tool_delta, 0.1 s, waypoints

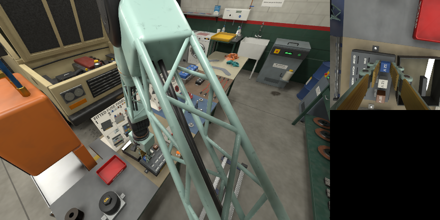R -126 797 432, 0 100 0, -81 0 59, 35. Camera 871, 0 67 75, 100 0 0

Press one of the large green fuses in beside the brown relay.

R497499487500500500501
